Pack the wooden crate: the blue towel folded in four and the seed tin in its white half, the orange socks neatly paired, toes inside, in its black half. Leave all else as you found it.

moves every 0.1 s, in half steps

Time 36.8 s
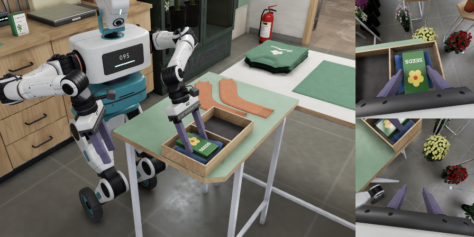C533 R442672459526597498494500400054e361629492 L515684487533591474439500421091e505619579

L500500500
hold
hold
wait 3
L492480505
L485458511
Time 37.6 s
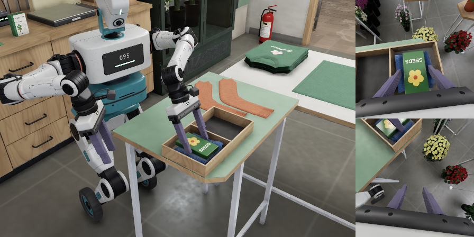C533 R443672459526597498494500400054e361629492 L514682488533591474439500421093e505618579

L480444520502502500500
L474446528504504502489
L464460553508512505500
L454478580513520509477e541456553
L446494601515526513500e551460562
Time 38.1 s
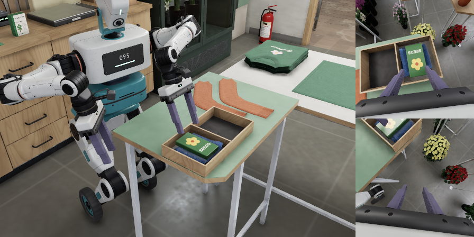C533 R442672459526597498494500400054e361629492 L506671500528593476432502427070e510607587

L441502611517530515489
L441504611517532517500
L445504605517530515495
L457502582513524511500
L470502555509516509500
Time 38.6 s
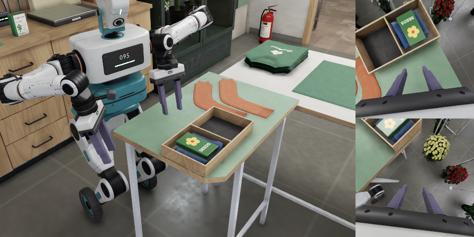C533 R442672459526597498494500400054e361629492 L492671527512598483415501448054e522603603

L484502527506508505500
hold
hold
L500502500
hold
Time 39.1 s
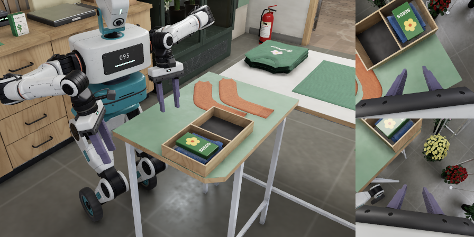C533 R442672459526597498494500400054e361629492 L490671530509598485413501451054e524603604

hold
B500500502
B500500509
B501500519
B501500529
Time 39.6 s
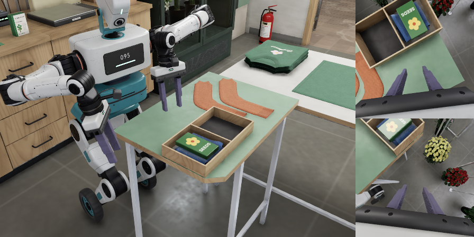C533 R449672460526597499498500400054e364629491 L493672533510599486415501447054e524603607

R504500500 L502500502 B501500538
B501500547
B501500555
B502500561
B502500567
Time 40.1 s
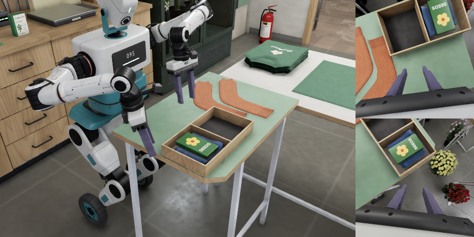C533 R480672469526597505518500402054e389629483 L508671550512598488427501432054e524603627

R502500500 L502500502 B502500573
R502500502 B502500577
B502500579
B502500579
B502500579
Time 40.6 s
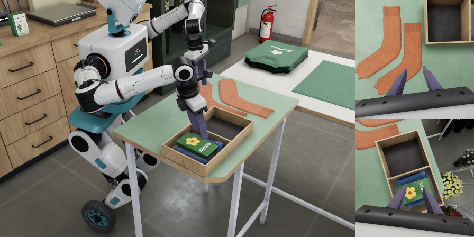C533 R521672493523597512546500411054e429629480 L524672579515599492450500413054e517603657

B503501579
B503501577
B502500572
B501500567
B501500561
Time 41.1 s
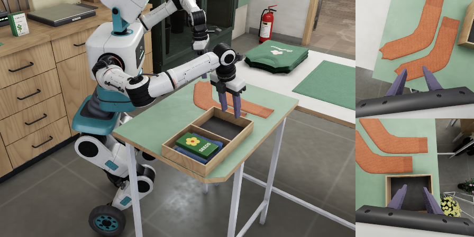C533 R551672526519597518568500427054e468629488 L531671609517598496476500403054e502603683

B502500555
R500500498 L500500498 B502500547
B501500538
B500500528
R498500498 B500500519
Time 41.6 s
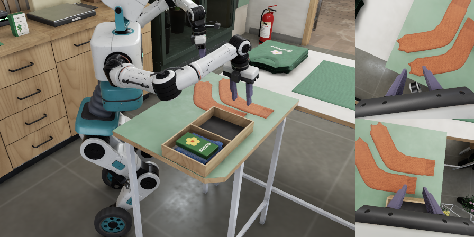C533 R563672546516597520578500438054e488629498 L531671626517599499491500400054e490603695

L500500498 B500500509
R500500498
L500500498
hold
hold
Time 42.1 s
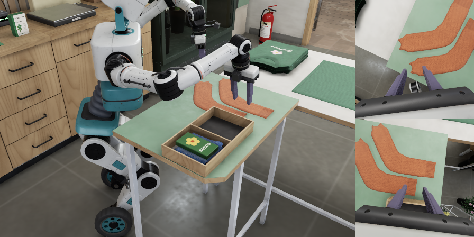C533 R563672547516597520579500438054e490629499 L530671626517599499492501400054e489603696

R498520498 L500520500
R494542499500502500500 L500544500500502500500
R494564499 L500564500
R496572498 L500572500498502500500
R498564498 L500564500
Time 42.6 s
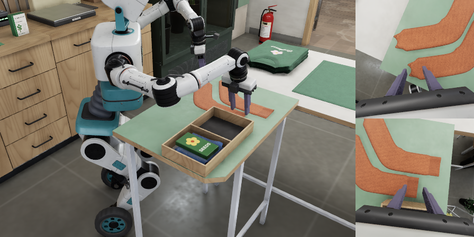C533 R562686547516597520578500438054e488634496 L530686626517599498490500400054e492609697

R500548498 L500550500
R500534500 L500534500
R500522500500500500487 L498524498500500500488
R494510504 L500510494
R491508507500500500474 L499508488500500500475e503496486
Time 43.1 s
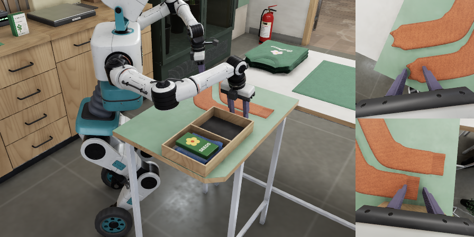C533 R562691547517596521578500438054e487636495 L530692626517598498490499400053e494612697

R489508509 L499508484
R487508509498500502462 L497508484502500500462
R489506507 L499508486
R489506509498500500492 L499508488502500502492
R487506509500500500500 L499508484502500502493
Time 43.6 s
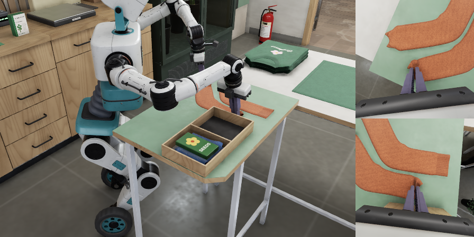C533 R558691550517597520578499438005e486636494 L530692622517598498490500400006e495611693

R489506507500500502497 L499508486502500500497
R492508505500500502500 L499508488
hold
hold
hold
R498506500500500502509 L498508498500502502509
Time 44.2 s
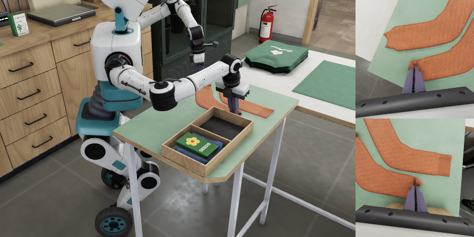C533 R557691551517596520578500438004e486636494 L530692620518598499490500400003e495611691

hold
hold
hold
hold
hold
hold
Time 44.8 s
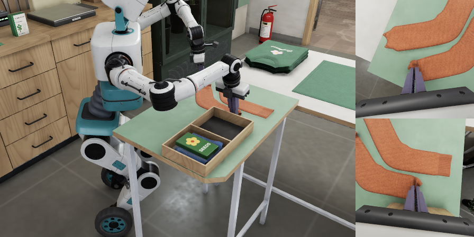C533 R557691551516596521578500437004e486636494 L530692620518598498490500401004e495611691

R506488501 L506488501
R514466503 L514468503
R523448506 L522448504500498500500
R527440508 L527440506
R537438509e529466534 L535436507
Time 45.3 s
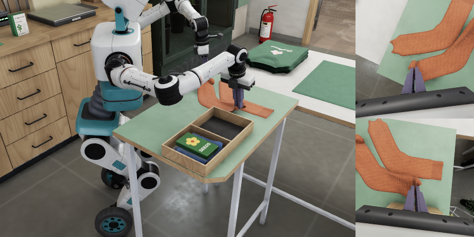C533 R563680552516597521578501438004e490633498 L535680621517599499491500400004e494609691

R549442510498498498500 L547442510
R561462511 L557462511
R569488510 L565488511500498500500
R567516510 L565516509e512516479
R561532509 L559534509
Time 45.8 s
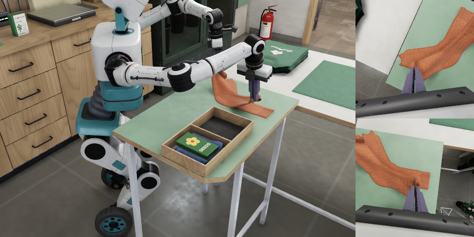C533 R579676555515597520579500438004e501628511 L551676624516599499491500400004e496610686

R551542510500500498500 L547542508
R541546511 L539544511
R531544511 L531544511
R525542510 L525542510500498498500
R519538506 L517538509
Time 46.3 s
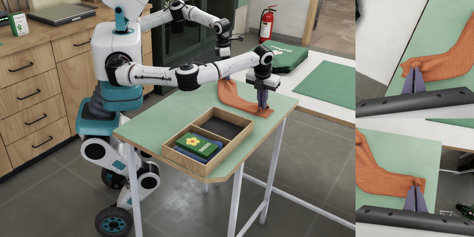C533 R589687558516597520579500439004e507633521 L560688626517599499492500400004e499618684

R512530503500500500515 L511532507500500500515
R512516497 L507516511
R513504491500500500533 L503506516500500500533
R515500489 L502500520
R517500487500500500520 L500500520500500500533
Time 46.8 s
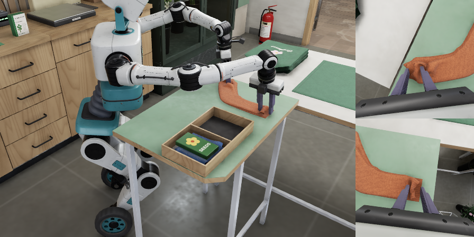C533 R592690556516597520579500439047e509634524 L561691630517599499492500400047e499620686

R517500489 L502500522
R515500489 L502500520
R509500493
hold
hold
hold
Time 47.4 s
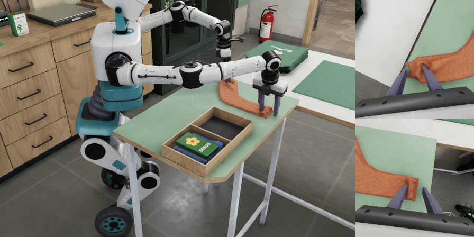C533 R595690554516597520579500439054e511634529 L562691633517599499492500400053e499620689

R502504500502498502500 L500504500496500500500
R500508498504498506500 L498508500492500499500
R498508500507500507500 L498510500490500499500
R498506500506500505487 L498508500490502501488
R496508502 L498508494
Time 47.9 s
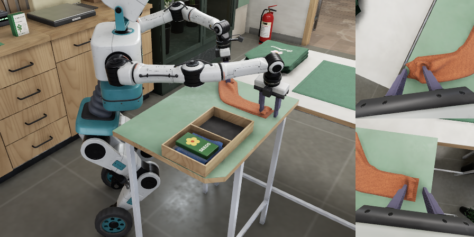C533 R595691554511596525579506439054e512635534 L561691633518598492491493401054e498621693

R491506507500500502474 L497510488500500502475
R487506509 L497510482
R489506507500500500487 L498510478498500500473
R487508509 L499510484
R489508509498500500492 L499510486502500502492
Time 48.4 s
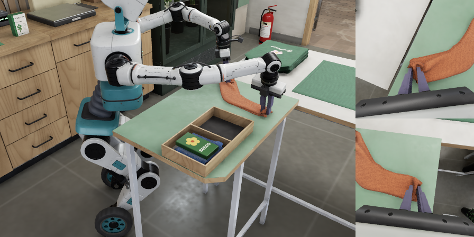C533 R592691556511596525579506440015e510636528 L561691630518598491492492401015e499622691

R487508509 L499512482
R489510507500500502497 L499512486500500502497
R492510505 L497512490500502500500
R496510502
hold
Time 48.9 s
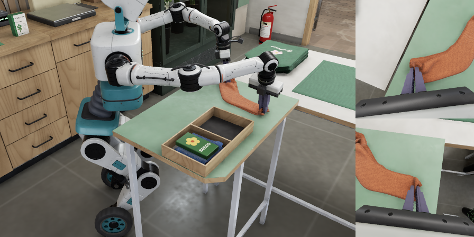C533 R589691558511596525579507440007e509636525 L561691627518598491491493401005e499622689

hold
L500512496500500502507
hold
hold
hold
hold
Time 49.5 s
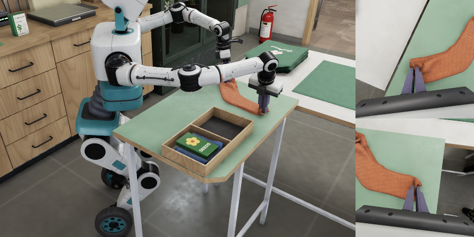C533 R589691558511596525580507440007e509636525 L561691627518598491491493401005e499622689

hold
hold
hold
R498488502502508504500 L498490496498500502500
R494464504504514506500 L498466494494498502500
R491444509504520506500 L502444496490496501500
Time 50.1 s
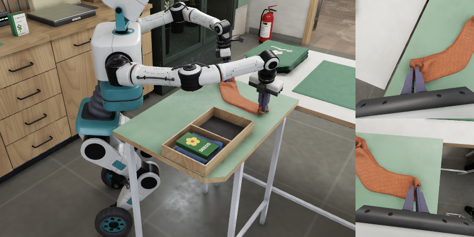C533 R589688558510596526576509436007e509634525 L561688626517598489492491401005e499621689

R485434517504524506500 L500434500490498501500
R477432532507528507500 L501432508488498503500e489474511
R468430545509530509500 L501430516488496503500
R462430553509532511500 L502428522488496503500
R461430559509532511500 L502430524488498503500
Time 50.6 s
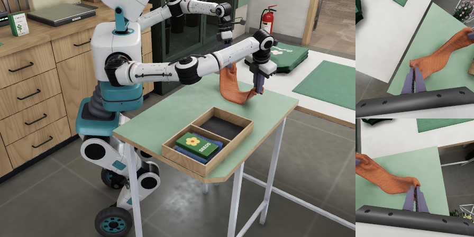C533 R582669568510595530556519419007e507626523 L561669629515597479495480402005e496615693

R459432560509532511500 L504432526488498503500
R459430560509532511500 L504432524490498503500
R461430557509532513500 L502432524490498503500
R461432557509532513500 L502432524488496503500
R461432557509532513500e491462515 L502430526488496503500
